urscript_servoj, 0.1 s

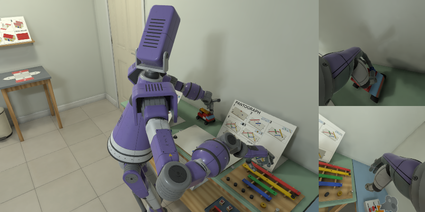R joints 13 75 -14 130 -163 52 -122, 457 -317 291, 40 -9 -91, 92 4 40, 42, tips 15 18 124, 24 75 125, 6 76 125, -10 40 66. L joints 53 52 -60 65 23 -59 106, 523 491 75, 20 -2 -98, -32 -95 -4, 4, tips 18 -33 106, 19 -58 108, 6 -45 63, -10 -43 56. Torso joints 517. Base. Camera -37 -983 981, 9 87 -48, 99 -11 -1
servoj([0.2314, 1.3019, -0.2509, 2.2746, -2.8375, 0.9149, -2.1282]) # right
rq_move(143) # right
set_thumb([0.015, 0.018, 0.124]) # right
set_index([0.024, 0.075, 0.125]) # right
set_middle([0.006, 0.076, 0.125]) # right
set_ring([-0.010, 0.040, 0.066]) # right
servoj([0.9269, 0.9001, -1.0459, 1.1419, 0.4070, -1.0371, 1.8438]) # left
rq_move(245) # left
set_thumb([0.018, -0.033, 0.106]) # left
set_index([0.019, -0.058, 0.108]) # left
set_middle([0.006, -0.045, 0.063]) # left
set_ring([-0.010, -0.043, 0.056]) # left
set_torso([0.517])
set_base([0.000, 0.000, 0.0000])

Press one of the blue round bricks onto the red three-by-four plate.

rq_move(144) # right
servoj([0.9248, 0.8988, -1.0464, 1.1417, 0.4056, -1.0354, 1.8455]) # left
rq_move(255) # left
set_thumb([0.018, -0.037, 0.104]) # left
set_index([0.020, -0.050, 0.104]) # left
